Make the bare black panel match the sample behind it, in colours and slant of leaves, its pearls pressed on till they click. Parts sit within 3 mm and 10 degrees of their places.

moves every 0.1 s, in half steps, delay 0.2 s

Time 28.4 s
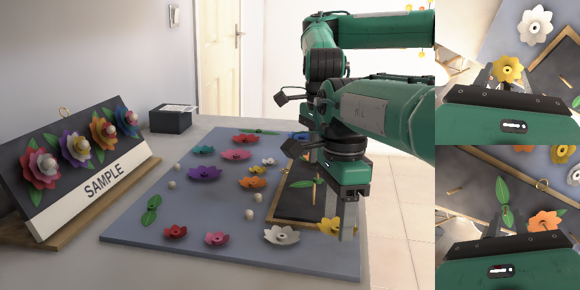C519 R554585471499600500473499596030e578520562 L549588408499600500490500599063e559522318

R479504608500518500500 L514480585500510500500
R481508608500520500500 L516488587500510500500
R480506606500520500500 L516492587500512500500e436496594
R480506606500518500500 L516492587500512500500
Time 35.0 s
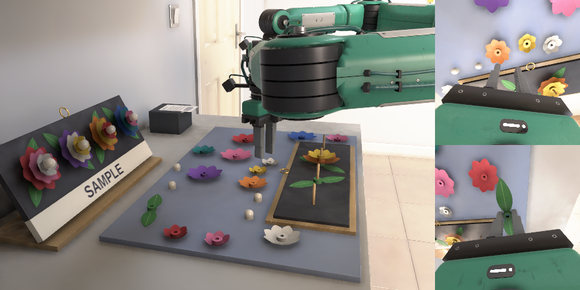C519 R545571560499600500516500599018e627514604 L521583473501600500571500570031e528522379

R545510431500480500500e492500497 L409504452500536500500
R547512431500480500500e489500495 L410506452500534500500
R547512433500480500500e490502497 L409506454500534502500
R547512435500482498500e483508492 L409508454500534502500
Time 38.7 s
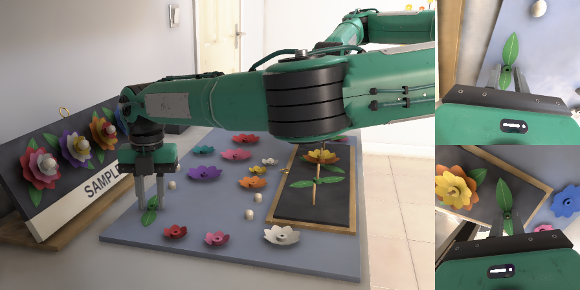C519 R572591520500600500470500595018e617523599 L465600446500600500600500495018e528529378

R502510500500500500500
R502508498
R502508498
R502510500e495498497
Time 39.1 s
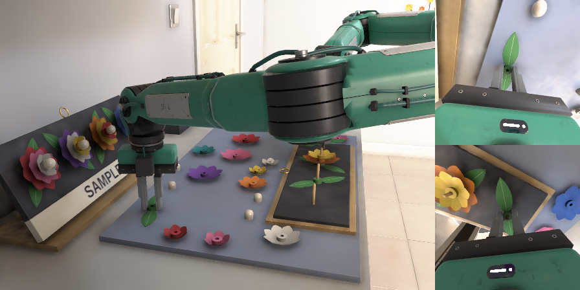C519 R572593520500600500470500595018e617524599 L465600446500600500600500495018e528529378

R502510500
R500508500
R502510500
R502510500
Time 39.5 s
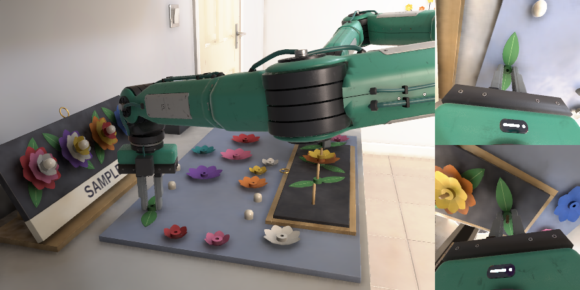C519 R572595520500600500470500595018e617524599 L465600446500600500600500495018e528529378

R502508498500500500510
R500504498500500500509
hold
hold
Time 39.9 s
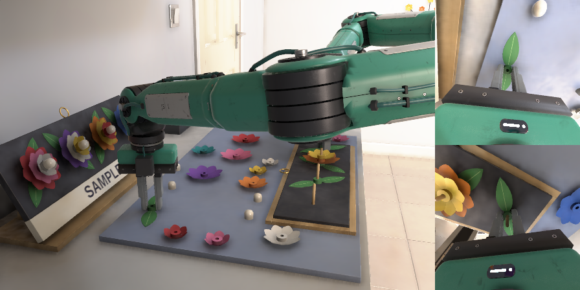C519 R572598520500600500470500595027e616525599 L465600446500600500600500495018e528529378

hold
hold
R502484500 L502486498
R502464500 L506472499
R495438497500502500500 L528456498
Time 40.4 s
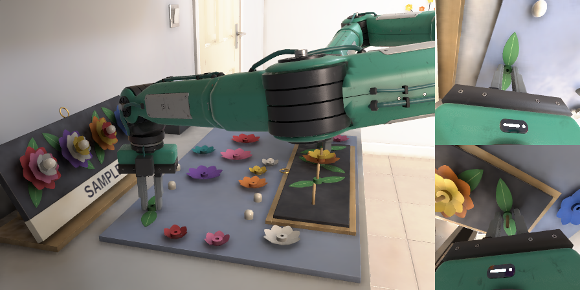C519 R572597520500600500470500595027e616525599 L465599445500600500600500495018e528529378

R485422492500504500540 L556452496500496500500
R452442476500508500540 L578460495500488500500
R418474465500514500540 L590472494500480500500
R401496459500516500531 L592480493500478500500e513486450
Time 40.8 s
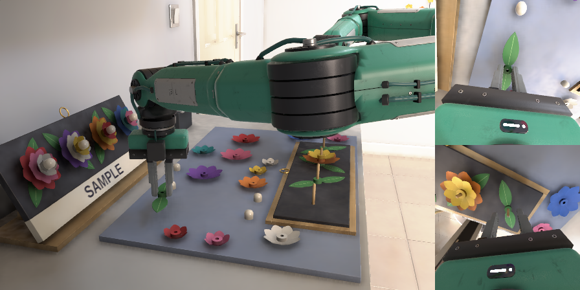C519 R569584519500600499473501596051e616520599 L473591445499600500600501498018e529525372

R401506457500516500500 L594482495502478498500e514486454
R401508459500516500500 L598482494502476498500
R401510459500516502500 L598484494500476498500
R401510459500516502500 L598484494500476498500
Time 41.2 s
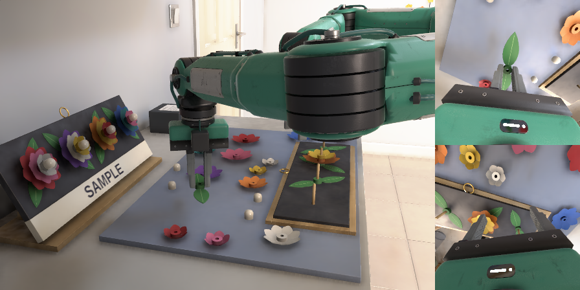C519 R547584511501600500484501599092e600519588 L493587444499600500599501514018e532522360

R401510459500516502500 L596484497500476498500
R401510459500516502500 L596484497500476498500e508494483
R401510459500516502500 L598484496500476498500e507490481
R404510461498516502500 L598484494500476500500e506492487
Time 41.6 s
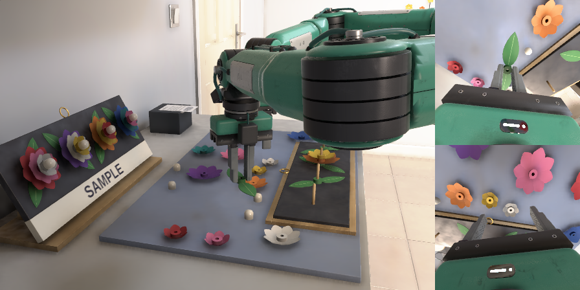C519 R523587501501600500497500600092e583522570 L516583443499600500594501534018e535521351

R404512461498516502500 L596484495500476500500
R408514464500516502500 L591488497500476498500
R419520467500516502500 L584494496500478498500
R438528476500514502500 L568504497500480498500
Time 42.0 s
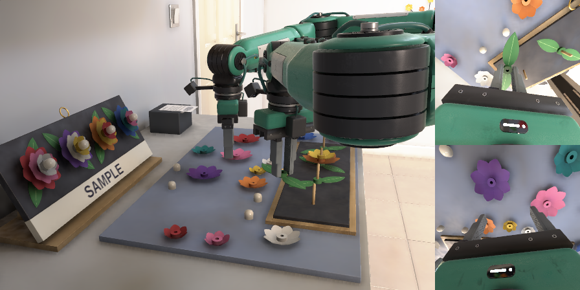C519 R501589493501600500510500600092e572524551 L536580441499600500587501550018e537520348

R458530486500512502500 L550512499500482498500
R479526495500508502500 L531514502500488500500
R494520501 L512512502500494500500
R502510502500502502500 L506508501
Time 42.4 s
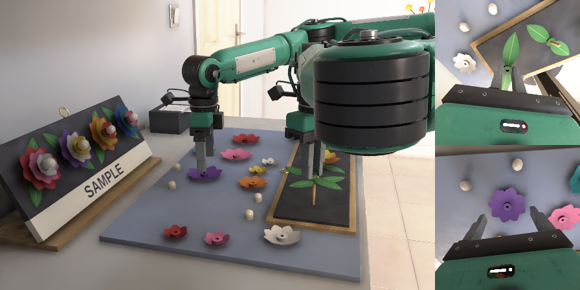C519 R491595489501600500518500598092e568528539 L546583441499600500580500561018e537522348

hold
R502498500500500502500
R502498502
hold
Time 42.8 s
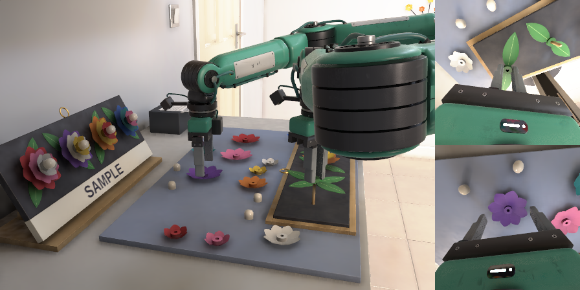C519 R491597489500600500519500598092e568529539 L547584441500600500579500561018e537523348

hold
L503498504
R505498503
hold
hold
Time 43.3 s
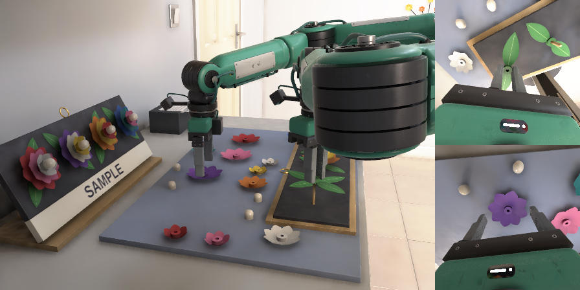C519 R491597489500600500519500598092e569529539 L547584441500600500579500561018e537523349

hold
R502500502 L502500502
R500502502 L502504502
R500506502 L502506502498502500500
R500506502 L502508502
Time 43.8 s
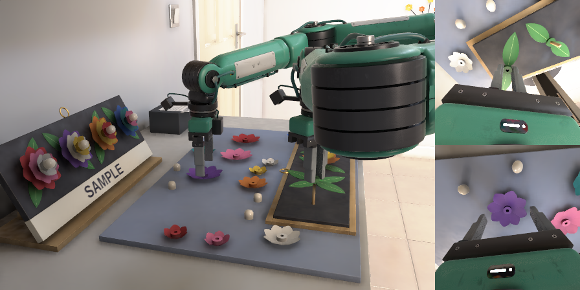C519 R491597489500600500519500598092e569529539 L547584441500600500579500561018e537523349

R502506502 L502508502
R502508500 L502508502
R502510500 L502508502e499498504
R502510502 L502510502
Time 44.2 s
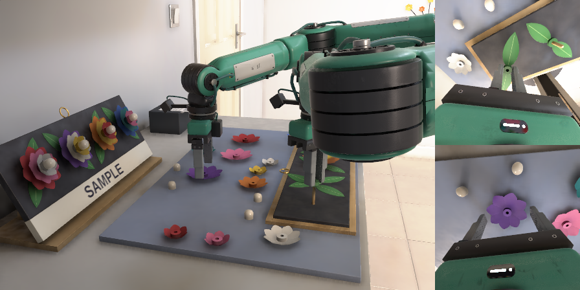C519 R491599489500600500519500598092e568530539 L547586441500600499580500560018e536524349

R502506502500500500486 L502508502
L502508502
L502508500
L502510500
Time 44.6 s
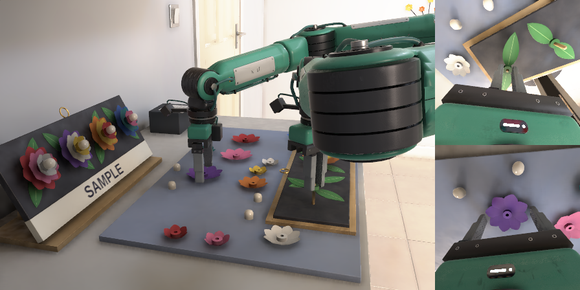C519 R491601489500600500519500598082e568531538 L547588441500600499580500560018e536524350

L502510502
L502508502
L502508502
L502510500
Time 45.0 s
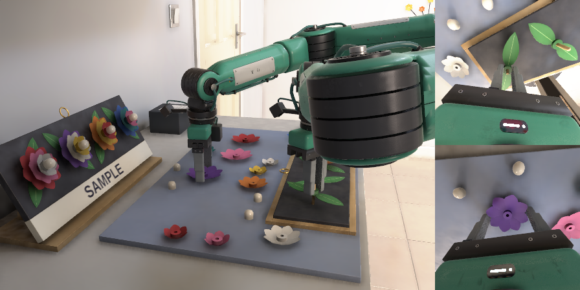C519 R491601489500600500519500598081e568531538 L547591441500600500580500560018e536526350

L502510500
L502508502
L502508502
L504510501
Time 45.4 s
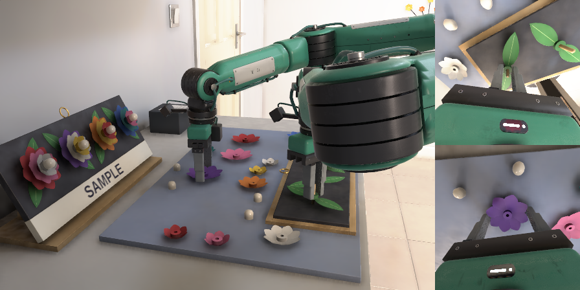C519 R491601489500600500519500598081e568531538 L547593441500600500580500561018e536527350

L502510500
L502508500
L502506502500500502510
L502502502500500502509
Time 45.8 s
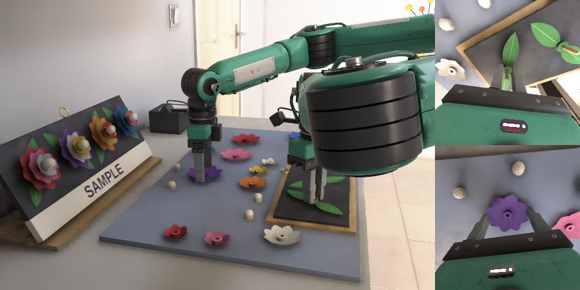C519 R491601489500600500519500598081e568531538 L547596441500600499580500561018e536528350

hold
hold
hold
hold
R504484501 L502488502
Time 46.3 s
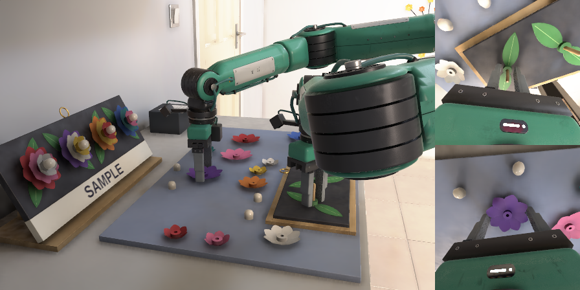C519 R491601489500600500519500598081e568531538 L547596441499600500580501561027e536528350

R508468499 L502476502
R533454491500502500500 L504458501
R562448483500506500500 L502444498500500500540
R582454478500512500500 L492444487500500500540
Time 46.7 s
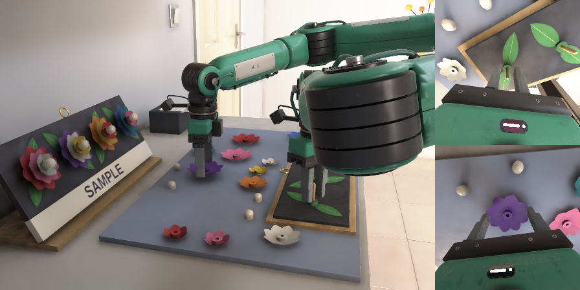C519 R492597489500600500519500598081e569529539 L547593441499600500580501560027e536527350

R595466473500518500500 L482456472500500498539
R599474470500520498500 L470480458
R601478470500522498500e513484533 L463500451e528492452
R601480470500522498500 L462512447500502500500e530498453
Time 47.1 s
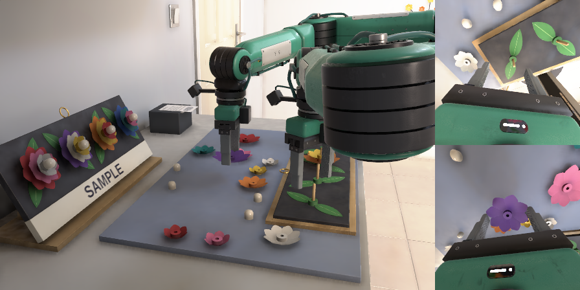C519 R510588483499600500529500596081e572524550 L544583437500600500580500560075e538522345

R601478472500522498500 L462514447e530498455
R601478472500522498500 L464516446e530502457
R599480472500522498500 L465520448
R593482473500524498500 L467522454
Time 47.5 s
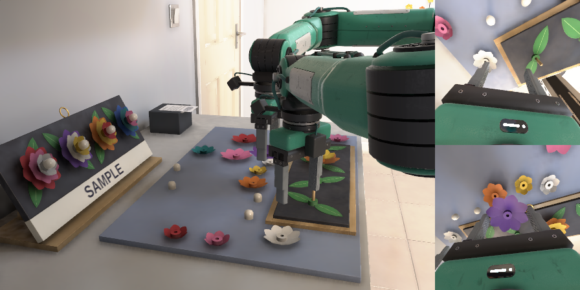C519 R533583475499600500546501589081e575520557 L534586424500600500580500560075e547521332

R585490474500524498500 L474526461498502500500
R572500480500520498500 L482528472
R554510484500516498500 L490526485
R531514492500510500500 L497520494
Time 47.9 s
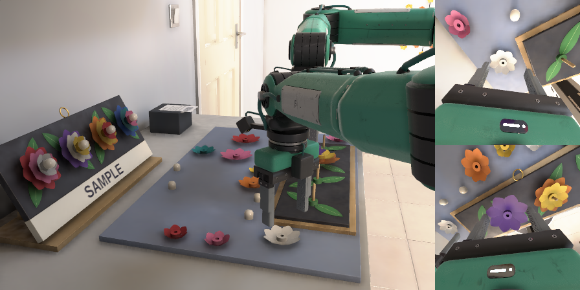C519 R551581469500600500560501580081e576519558 L528592415500600500581500559075e551523326

R514514498500506500500 L502514500
R506508501
hold
hold
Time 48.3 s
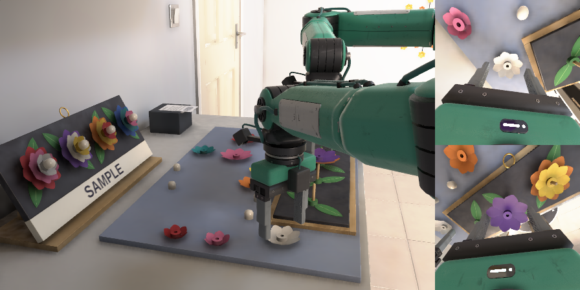C519 R555584468500600500564500577081e575521558 L527596414500600500581500559075e552525326

hold
hold
R500498500
hold
R502500500
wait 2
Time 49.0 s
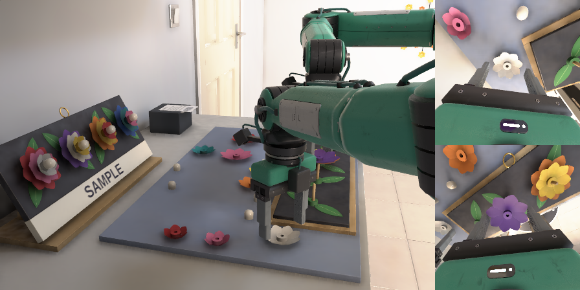C519 R555584468500600500564500577081e575521558 L527596414500600500581500559075e552525326

hold
R502500502 L502500500
R502504502 L502502500
R502506500 L502504502
R502508500 L502506502
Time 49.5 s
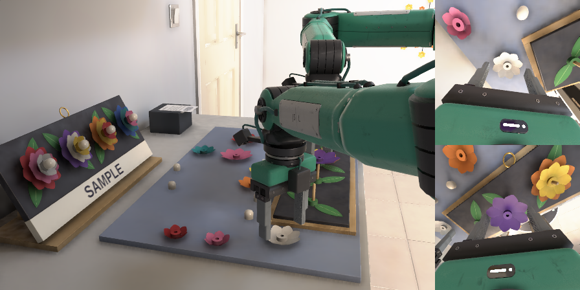C519 R555585468500600500564500577081e575521558 L527596414500600500581500559075e552525326

R502510502 L502508502
R502510502 L502508500
R502508502 L502508500
R502508502 L502508500
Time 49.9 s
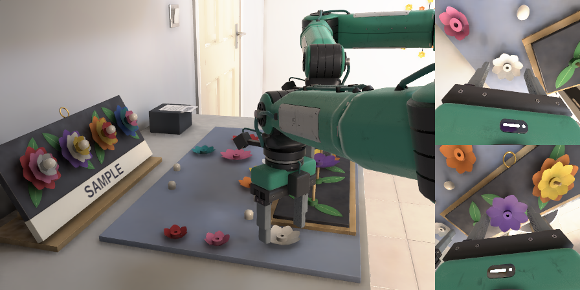C519 R555587468500600499564500577081e575523557 L527598414500600500581500559075e552526326

R502510502 L502506502500502502484
R502510502
R502508502 L502500502500500500500
R502508500
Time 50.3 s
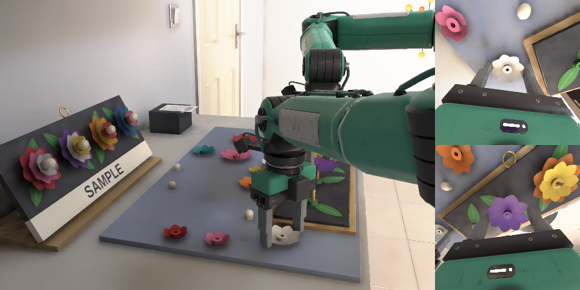C519 R555589468500600500564500577081e575524557 L527600414500600500581500558063e552526326

R502510500
R502510500
R502510502
R502508502
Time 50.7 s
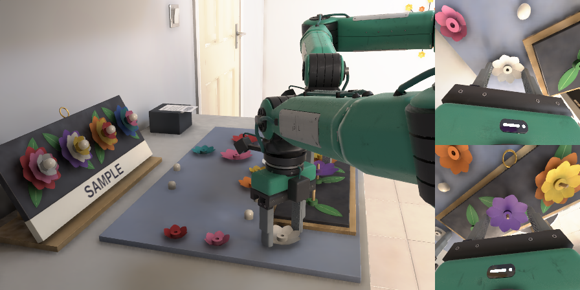C519 R555592468500600500564500577081e575525557 L527600414500600500581500559063e552526326

R502508502
R502510500
R502508500500500500509
hold
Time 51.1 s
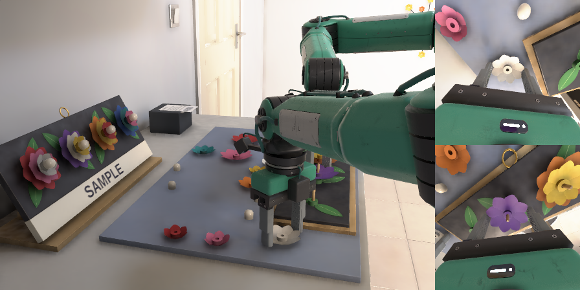C519 R555594468500600500564500577081e575527557 L527600414500600500581500559063e552526326

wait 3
R502498502
hold
hold
R502482502 L502488502
R501466504 L502474502
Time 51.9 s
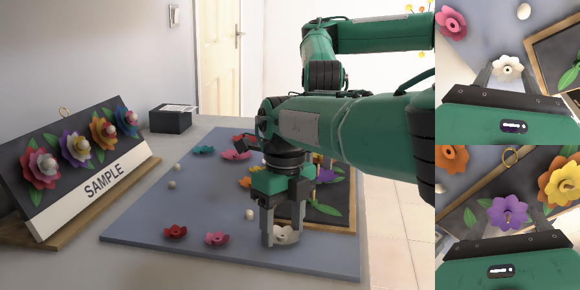C519 R555595468500600500564500577090e575527557 L527600414500600500581500559063e552526326

R495448521500498500500 L505452507500498500500
R488440542500494500503 L510438515500496500500e493478507
R476458572500490500500 L519438532500490500500e482474519
R465486596500488500500 L525446547500484500500
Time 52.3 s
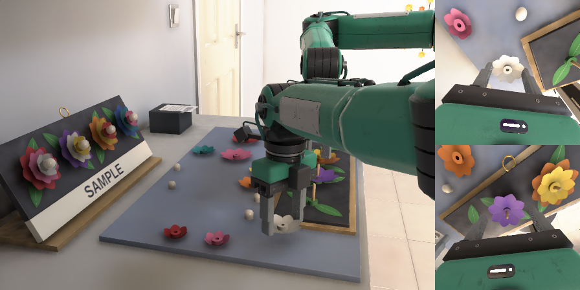C519 R553585472500600500562500578093e577521561 L528591415500600500580500560063e551523326

R460504605500486500500 L530462558500482500500
R460506605500484500500 L533472564500480500500
R462510602500484500500 L537482565500478500500
R462510602500486502500 L540488569500478500500
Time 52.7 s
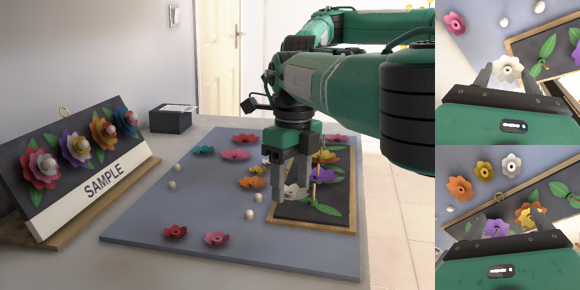C519 R546584491500600500555500583093e584520572 L533583425500600500573500568063e547521332

R462508602500486502500e540500541 L538492569500480500500
R462508604502484500500e537494537 L538492569500480500500
R462508602502484500500 L538492567500480500500e466496573
R461508600500486502500 L538492567500480500500
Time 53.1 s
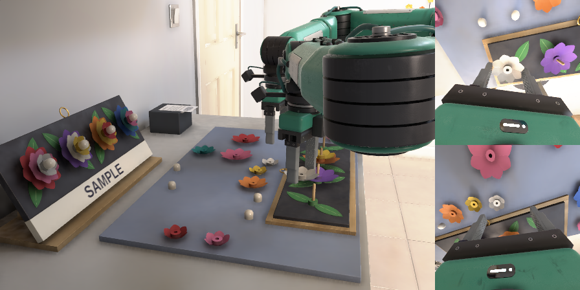C519 R536586516500600500544500590093e596520585 L542580442500600500559500581063e536521349

R460508601500486502500 L538492567502478500500
R462512602500484502500 L538496567502478500500
R465512594500484502500 L533498564500480500500
R469516583500486500500 L532502556500480500500
